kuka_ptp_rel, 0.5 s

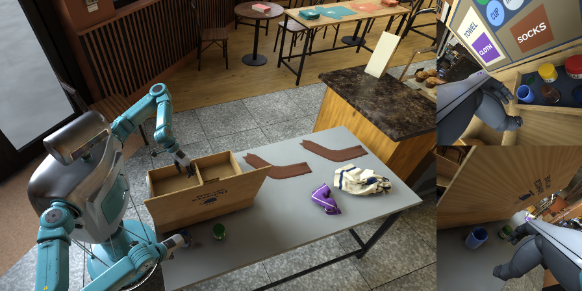R joints 94 67 -78 116 91 -49 -3, 523 -202 143, 10 12 -99, 62 77 16, 63, tips 15 10 125, 21 87 126, 4 90 125. L joints 133 58 -113 139 68 -62 66, 450 172 158, 0 0 -100, -93 36 0, 40, tips 15 -19 124, 21 -74 125, 4 -74 125. Torso joints 196. Base. Camera 764 -609 1162, -13 70 -70, 99 16 -2

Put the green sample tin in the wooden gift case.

R: PTP_REL {A1 0.60, A2 -19.67, A3 -1.49, A4 -20.61, A5 3.43, A6 0.08, A7 -9.24}
R: GRIP(69.7)
R: SET_thumb({thumb_x 0.0, thumb_y -5.5, thumb_z -0.4})
R: SET_index({index_x 0.0, index_y 2.4, index_z -0.6})
L: PTP_REL {A1 -0.06, A2 0.00, A3 -0.03, A4 0.02, A5 -0.09, A6 0.02, A7 0.04}
L: GRIP(39.9)
